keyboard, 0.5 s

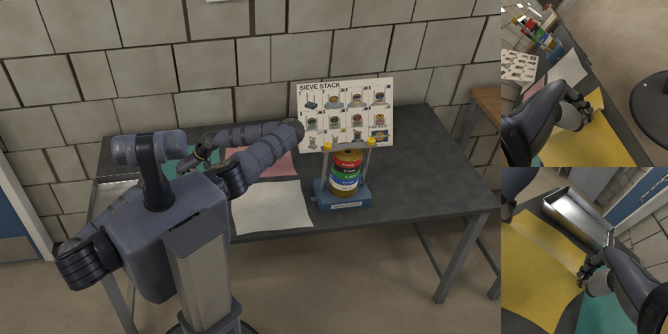R -282 1249 1227, -2 100 0, -100 -2 -9, 0, tips 16 37 124, 23 52 125, 6 49 124, -10 43 56, -22 41 51. L -263 1249 1028, 3 100 0, -100 3 -10, 0, tips 16 -33 124, 23 -45 124, 5 -44 124, -10 -42 56, -22 -42 51. Base. Camera 1324, -2 69 72, 100 3 0

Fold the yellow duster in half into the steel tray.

R> r10 L> r10 s1
